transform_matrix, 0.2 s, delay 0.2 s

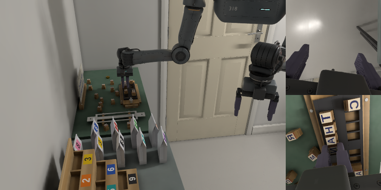R 47 -642 58, -1 -3 -100, -42 91 -2, 17. L 565 29 291, 0 0 -100, 0 -100 0, 94. Base. Camera 1365 -96 773, -83 -27 -48, -30 95 -2
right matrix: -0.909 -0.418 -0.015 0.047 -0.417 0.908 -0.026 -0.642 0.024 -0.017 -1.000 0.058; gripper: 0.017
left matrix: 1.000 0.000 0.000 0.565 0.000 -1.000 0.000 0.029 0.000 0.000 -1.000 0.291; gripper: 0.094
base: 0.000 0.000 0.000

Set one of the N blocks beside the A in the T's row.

right matrix: -0.908 -0.419 0.000 0.046 -0.419 0.908 -0.002 -0.644 0.001 -0.001 -1.000 0.058; gripper: 0.009
